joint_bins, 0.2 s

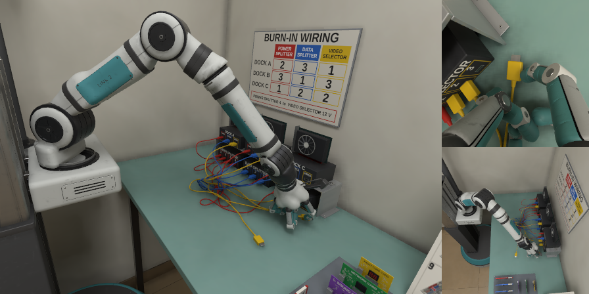R joints 38 45 95 -127 -20 -77, 638 -363 822, 52 -5 -85, -84 13 -52, 39, tips 0 28 100, 23 -8 146, 16 22 108, -16 22 108, -24 -8 147. Torso joints 633. Base. Camera 16 -758 1305, 56 75 -36, 81 -58 6

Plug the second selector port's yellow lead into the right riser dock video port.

123 126 132 122 141 161 62 128 128 128 128 128 128 128 128 128 128 128 128 129 129 128 128 128 128 128
